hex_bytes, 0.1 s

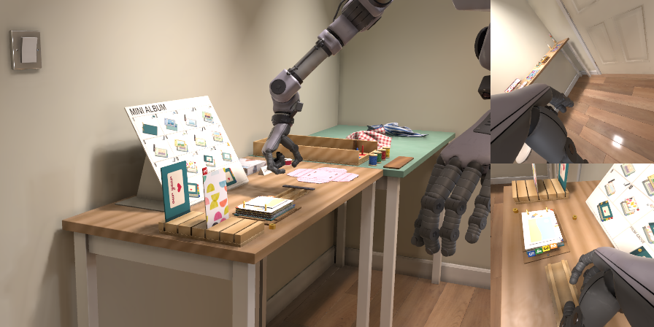R 129 366 1787, 48 86 -17, -85 40 -35, 15, tips 15 25 109, 23 66 110, 5 44 74, -11 40 66, -27 38 60. L 241 200 665, 0 100 0, 88 0 48, 96, tips 15 12 123, 26 -105 124, 5 -106 125, -16 -106 122, -40 -102 103. Base. Camera 439, 0 19 98, 100 -1 0

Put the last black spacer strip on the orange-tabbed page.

7BC7C98207747416EBDDD7F37E18038008328178007F382580080280C7FF7F880D800800800800800800000800800800800800800800800800800800800800800800800800800
